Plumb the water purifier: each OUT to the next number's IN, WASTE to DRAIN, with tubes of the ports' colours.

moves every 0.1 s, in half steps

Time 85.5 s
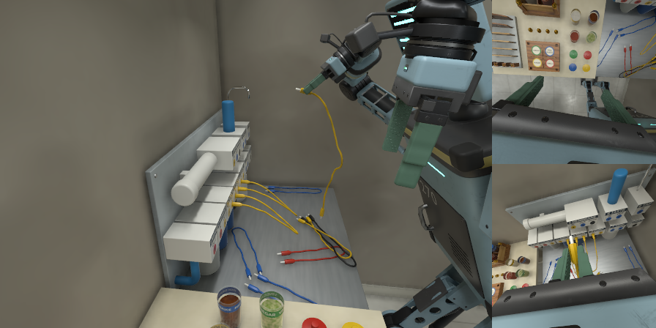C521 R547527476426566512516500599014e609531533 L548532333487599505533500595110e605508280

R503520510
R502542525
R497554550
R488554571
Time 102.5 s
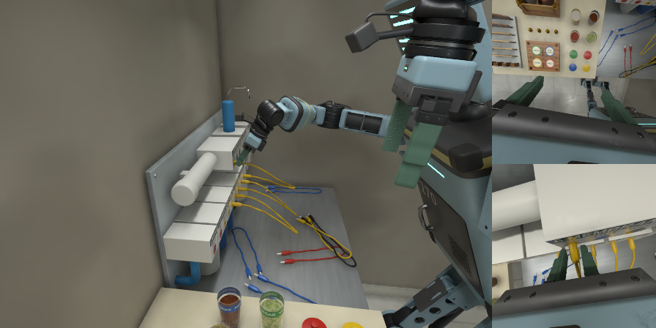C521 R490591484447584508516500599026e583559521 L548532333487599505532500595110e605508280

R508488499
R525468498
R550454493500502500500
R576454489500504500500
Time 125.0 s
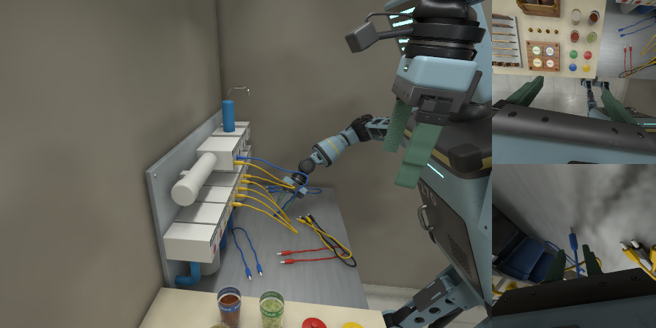C521 R532658511443572460581555481033e629580545 L547532333487599505532500595110e605509280

R477534491502504498500
R485522492
R489514492
hold
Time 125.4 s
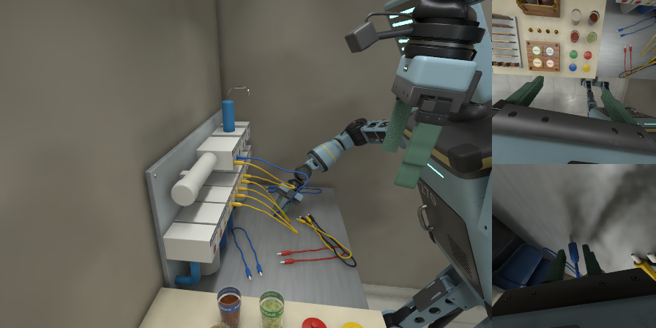C521 R528664509442572462582554480033e624583543 L547532333487599505532500595110e605509280

hold
R500500502
hold
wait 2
R500500498500500500468
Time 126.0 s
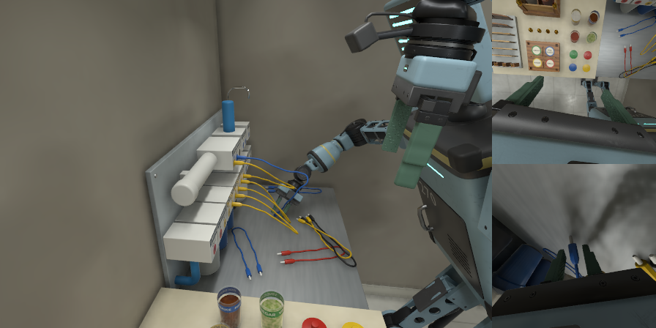C521 R527664509442572462582554480033e623583543 L547532333487599505532500595110e605509280

R500500500
hold
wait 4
R500502500
hold
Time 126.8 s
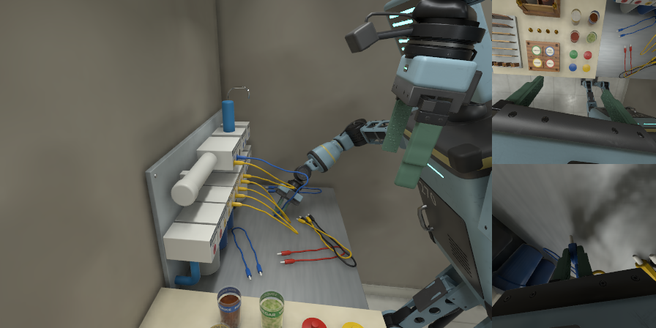C521 R527664509442572462581554480014e623583543 L547532332487599505532500595110e605509280

hold
R510490512
R521478523
R533460537
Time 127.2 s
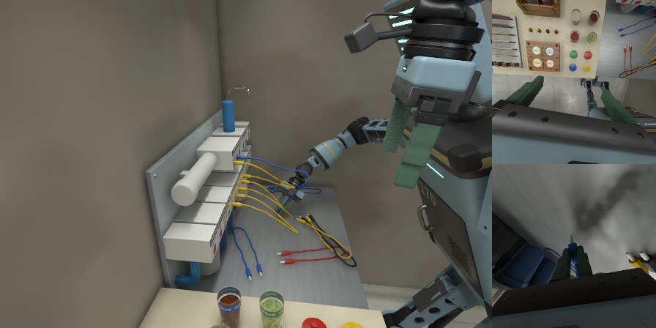C521 R530660512442572462581554480014e626582544 L547532333487599505532500595110e605509280

R542450547500498500500
R539450550505494497500
R532456547507488493500
R520462543514482490500
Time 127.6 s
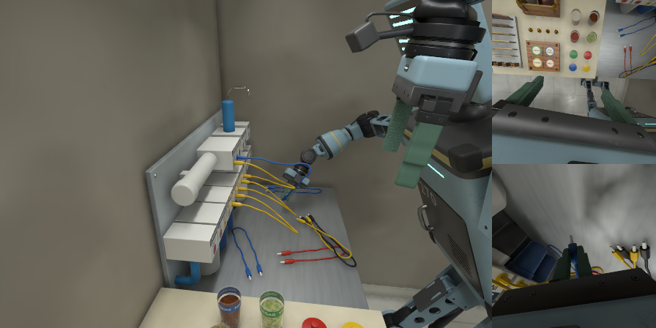C521 R539650523447576462584552487014e636575547 L547532333487599505532500595110e605509280

R512470542518476486500
R502474539525470483500
R496478538531466484500
R493478537534464487500e460488496
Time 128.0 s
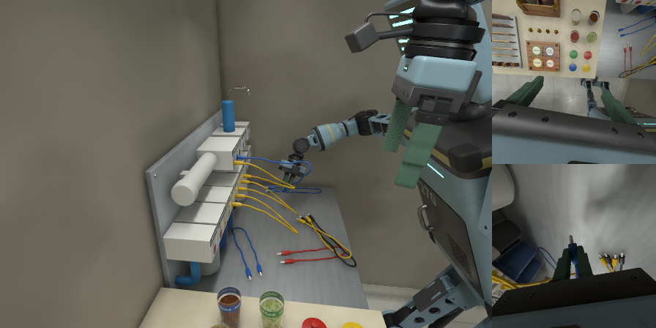C521 R539645532465588468589542517014e633573547 L547532333487599505532500595110e605509280

R491478537536464489500e464488495
R487476536535462495500e466490495
R485478532537460497500e470494496
R480476527538460502500
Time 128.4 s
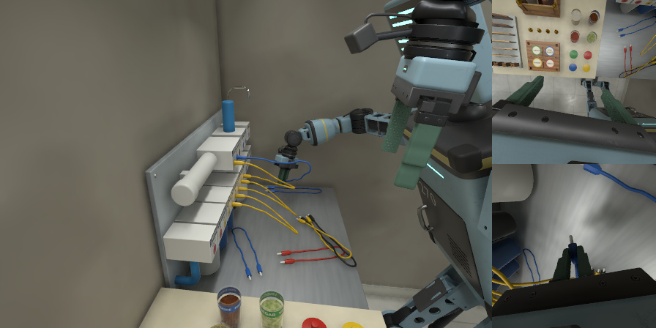C521 R536640539475596485580529552014e626571546 L547532333487599505532500595110e605509280

R474474523538460505500
R471472520535458509500
R467472515534456513500
R464472513534454517500
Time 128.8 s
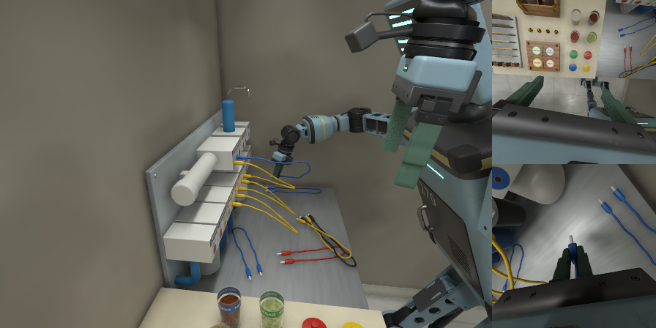C521 R530634543469595503557516581014e623570545 L547532333487599505532500595110e605509280

R462472511532454519500
R460470508529454522500
R457472506527454524500
R447478506521462521500
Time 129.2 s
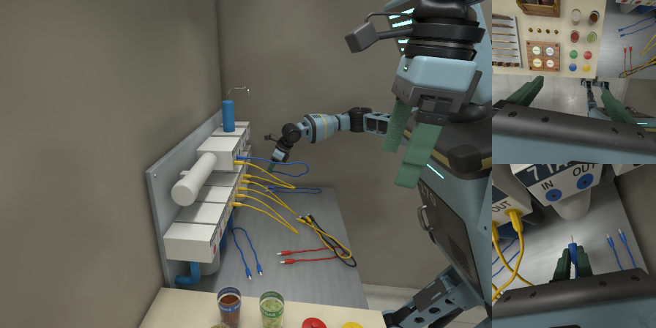C521 R521627545452587509524503597014e624570545 L547532333487599505532500595110e605509280

R436486507512476516500e467498491
R442494508505488509500
R454496507
R475500504
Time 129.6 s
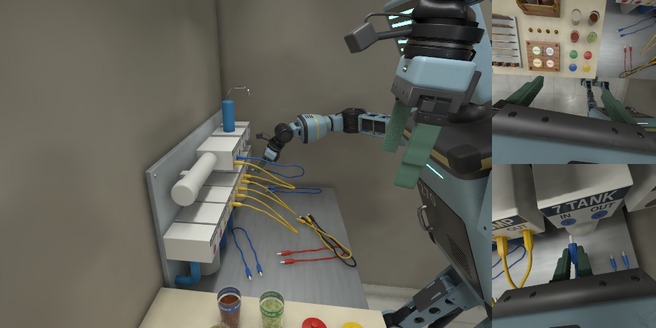C521 R509626546446584508516500599014e616570543 L547532333487599505532500595110e605509280

hold
hold
hold
hold
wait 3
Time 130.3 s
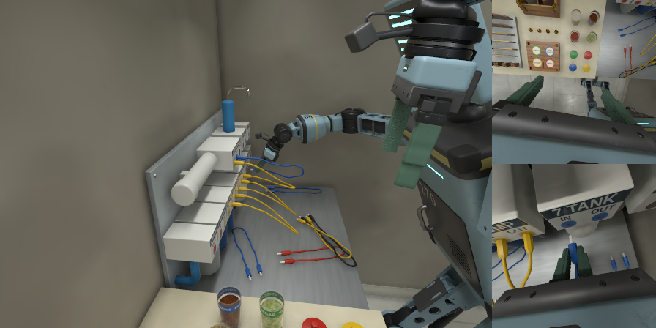C521 R509626546446584508516500599014e615570543 L547532333487599505532500595110e605509280

R487496504
R477494507
R473496504
R475500504
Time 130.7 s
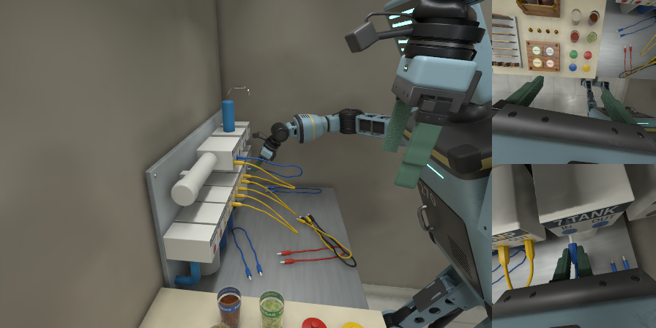C521 R505625547446584508516501599014e611570541 L547532333487599505532500595110e605509280

R469500506502500500500
R465500507
R458500508
R454502509
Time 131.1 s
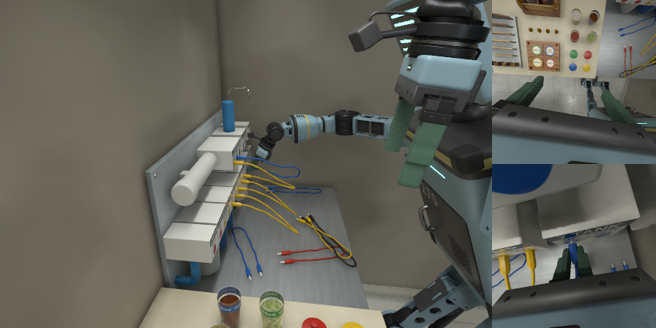C521 R501625548448585508516500599014e605571538 L548532332487599505532500595110e605509280

R456502510
R464502509
R483502506
R500502502
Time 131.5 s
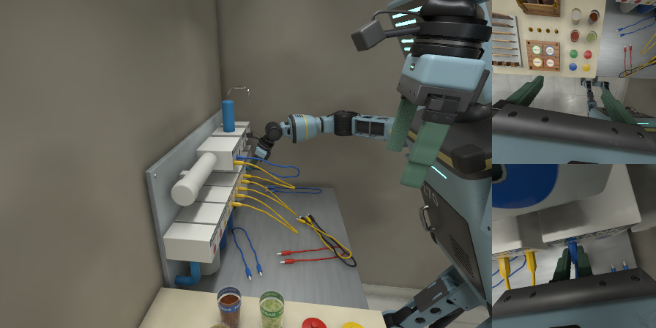C521 R500625548449585508516500599014e604571537 L548532332487599505532500595110e605509280

R504500501
hold
hold
hold
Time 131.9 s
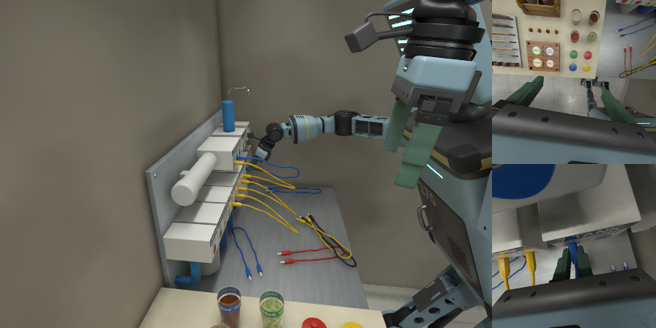C521 R500625548447584509516500599014e606571539 L547532332487599505532500595110e605509280

R500500498500500500512
hold
hold
hold
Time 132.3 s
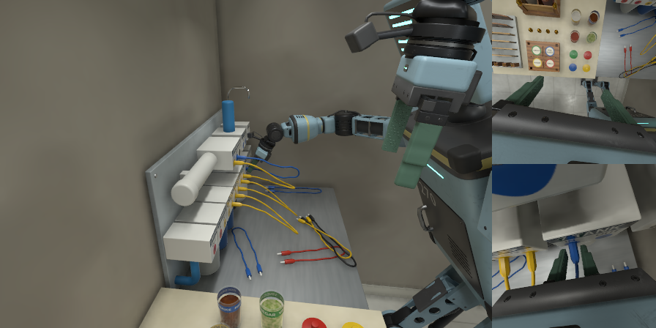C521 R500625548447584509516500599026e606571539 L547532333487599505532500595110e605509280

R502498500
R512482500
R527462498
R554444492e557472524
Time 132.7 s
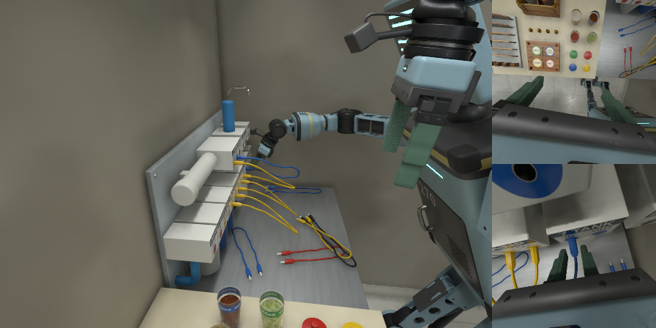C521 R505620547447584509516500599026e610570540 L547532333487599505532500595110e605509280

R579434487e581468530
R597434484
R610442482498498500500
R616448481498494498500
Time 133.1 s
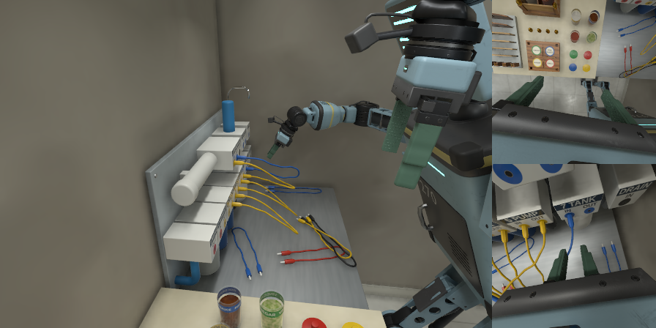C521 R526606544446584508515500599026e630564547 L547532333487599505532500595110e605508280

R618452479498490498500
R621462477499484496500
R621470475499478496500e612496494
R606478467499474496500e596500490
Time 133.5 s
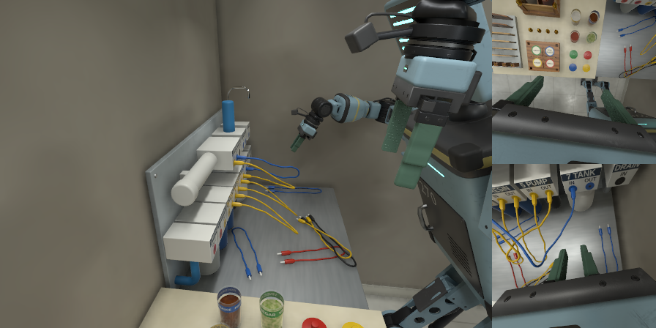C521 R552598539447585502503500600026e654562547 L547532333487599505532500595110e605508280

R585484456499472494500e572504488
R547488438499472494500
R513498423499472494500
R475502407501472496500
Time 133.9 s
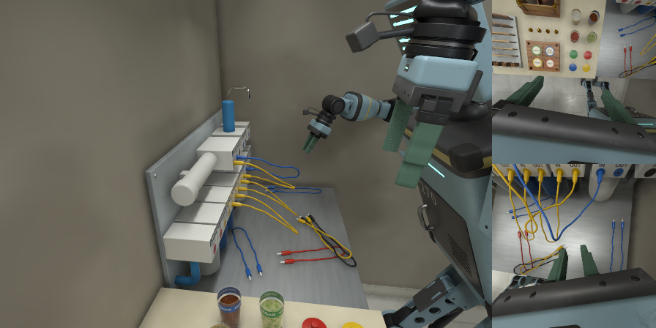C521 R559597521451587490479499598026e659562547 L548532333487599505532500595110e605508280

R449506395501472496500
R437508390501474496500
R433508389501474496500
R433510389501472496500e374496492
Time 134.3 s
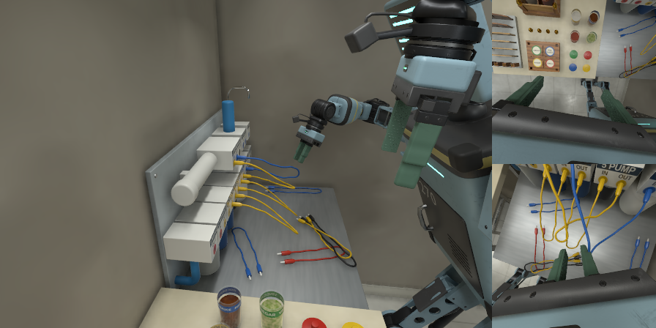C521 R546598500456588482462500593026e640562548 L547532333487599505532500595110e605508280

R433508389501472496500
R435508389501474496500
R435510389503474496500
R433508389502474498500e382496450
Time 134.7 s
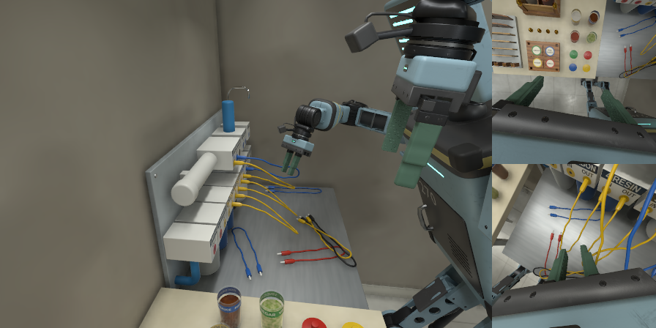C521 R532600476464590476444500583026e612562542 L547532333487599505532500595110e605508280

R433506389502474498500e386494439
R435508391502474498500e395498432
R435510391500474498500e400500423
R435512391502474498500e406502413
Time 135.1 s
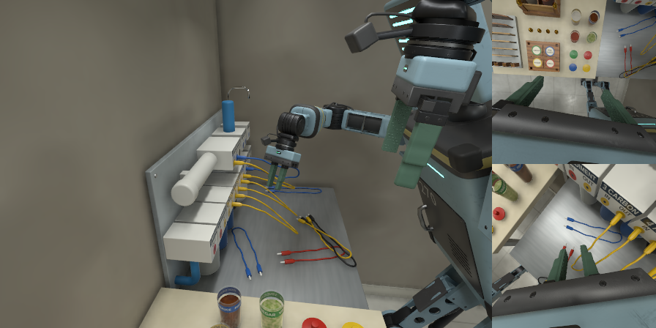C521 R516602449472591470427500569026e583561521 L547532333487599505532500595110e605509280

R436514396502472498500e416504409
R444528411502472498500
R452548428502474498500
R460574454502474498500
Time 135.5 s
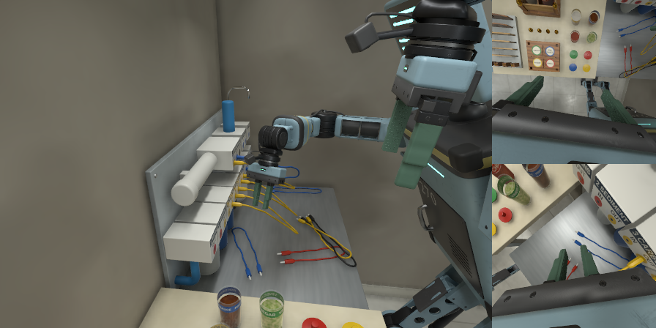C521 R506610433479592467416501554026e573564507 L547532332487599505532500595110e605508280

R468594473504474499500
R473612490504474499500
R478622501502474500500e489558464
R481626505502474500500e493558463
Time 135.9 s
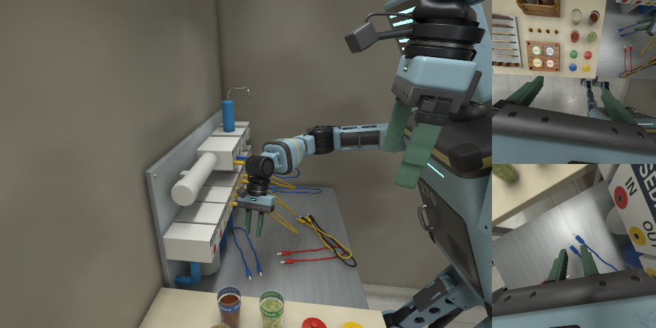C521 R500635431487593466407500536026e568576497 L547532333487599505532500595110e605508280

R483620506504474501500e494558455
R487594504504480501500e496546459
R492564503502488500500
R495530503500494500500
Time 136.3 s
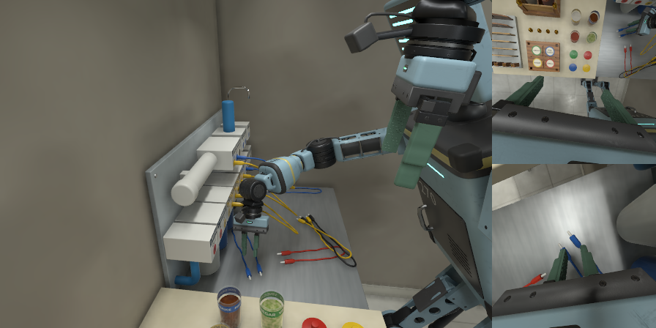C521 R498653432492594467403500524026e567586488 L547532332487599505532500595110e605508280

R498508502
hold
hold
hold
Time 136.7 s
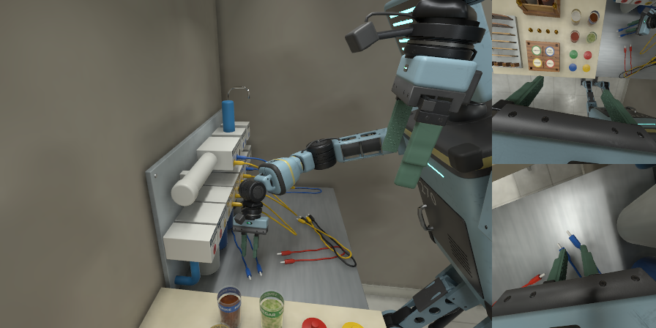C521 R497653432492594467403500523026e567586488 L547532333487599505532500595110e605508280

hold
R497522495498500500508
R494546489496502501500
R494560483496502501500
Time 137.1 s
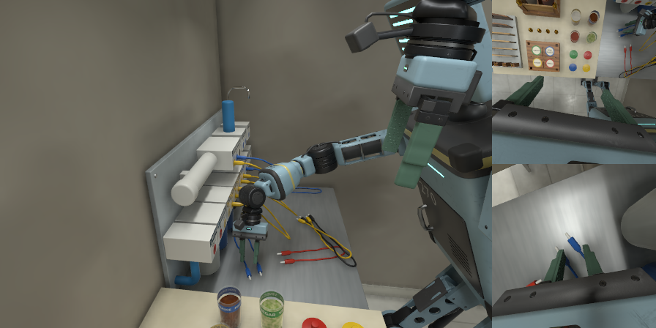C521 R497660430491593465403500524034e568589485 L547532333487599505532500595110e605508280

R494560485
R498544488498500502500
R499524490
R501510496
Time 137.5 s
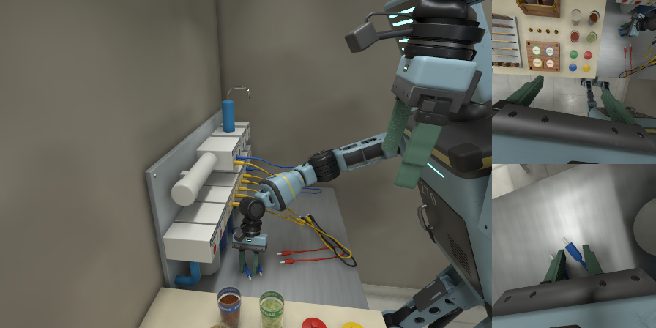C521 R496668428491593464403500524034e568595479 L547532333487599505532500595110e605508280

hold
hold
R500500500500500500467
hold
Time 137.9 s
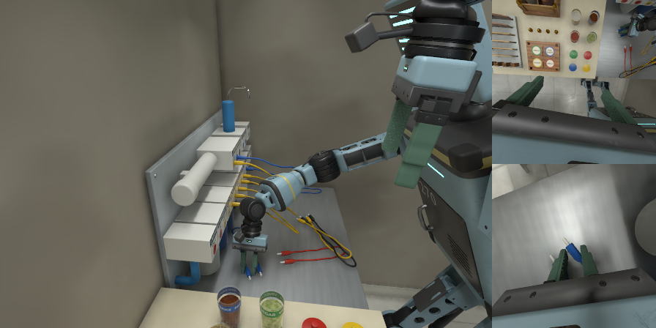C521 R496668428491593464403500524018e568595479 L547532333487599505532500595110e605508280

hold
hold
hold
hold
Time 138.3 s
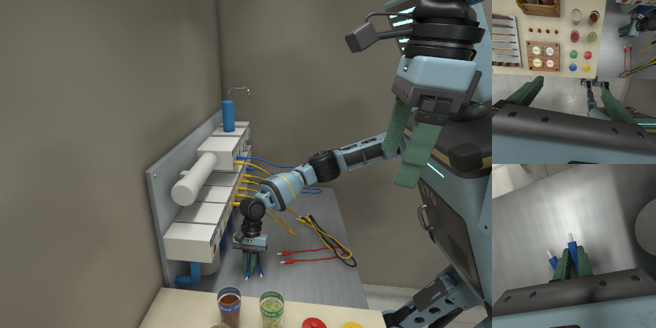C521 R496668428491593464403500524014e568595479 L547532333487599505532500595110e605508280

hold
hold
hold
hold
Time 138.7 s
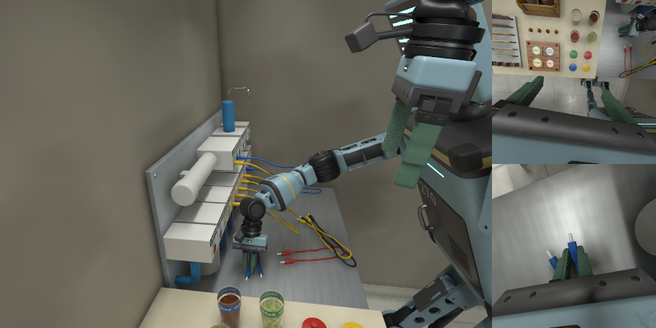C521 R496668428491593464403500524014e568595479 L547532333487599505532500595110e605508280

hold
hold
hold
R502478502
